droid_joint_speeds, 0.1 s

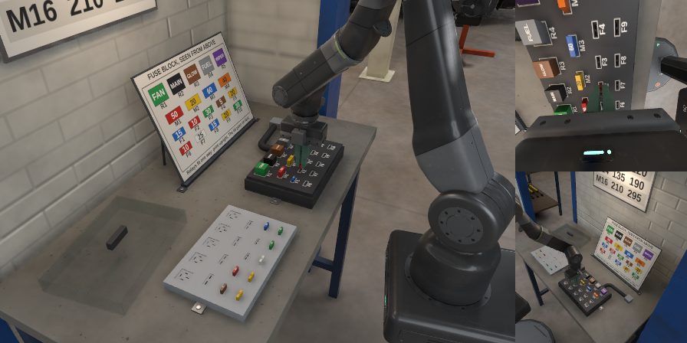R joints 28 35 98 0 46 -108, 414 -262 52, 0 0 -100, -98 18 0, 4. Torso joints 500. Base. Camera 279 631 653, 23 -79 -58, -96 -27 -1

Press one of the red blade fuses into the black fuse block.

[0.00, 0.00, 0.00, 0.00, 0.00, 0.00, 1.00, 0.000, 0.000, 0.000, 0.00]
